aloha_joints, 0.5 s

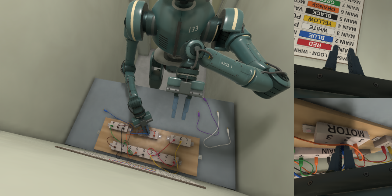R joints 15 13 -25 100 25 -66 -9, 515 -75 57, 53 40 -74, -60 80 0, 7. L joints 96 24 -69 114 48 -104 75, 511 58 451, 82 0 -57, 0 100 1, 22. Torso joints 453. Base. Camera 676 19 906, -41 -16 -90, -24 97 -6
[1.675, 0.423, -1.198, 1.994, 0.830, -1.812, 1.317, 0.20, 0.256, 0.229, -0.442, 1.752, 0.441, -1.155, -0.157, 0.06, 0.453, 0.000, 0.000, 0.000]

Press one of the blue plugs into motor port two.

[1.675, 0.424, -1.198, 1.996, 0.830, -1.812, 1.317, 0.20, 0.351, 0.382, -0.621, 1.760, 0.504, -1.072, 0.025, 0.00, 0.453, 0.000, 0.000, 0.000]
